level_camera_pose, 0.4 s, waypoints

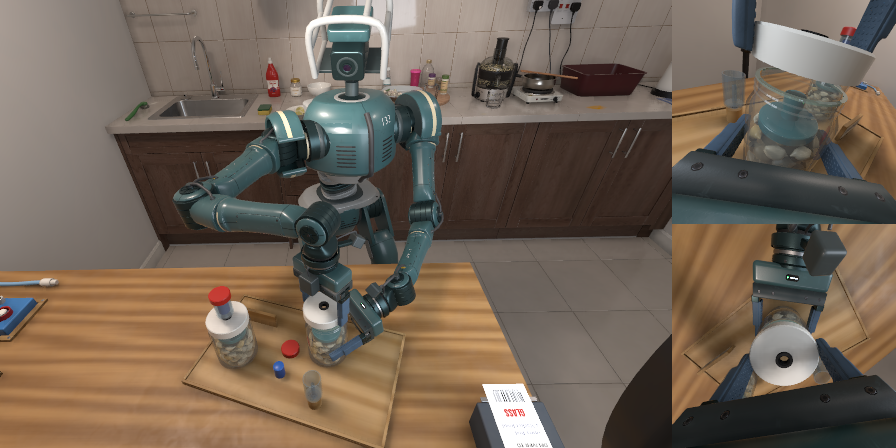R -40 544 463, 0 100 -1, 76 -1 -65, 85. L -44 641 461, -86 20 -47, -48 0 88, 89. Base. Camera 705, -2 59 81, 100 3 0
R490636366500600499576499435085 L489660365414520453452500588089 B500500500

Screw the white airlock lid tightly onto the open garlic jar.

R491641366500600499576500435081 L489660365414520453452500588084
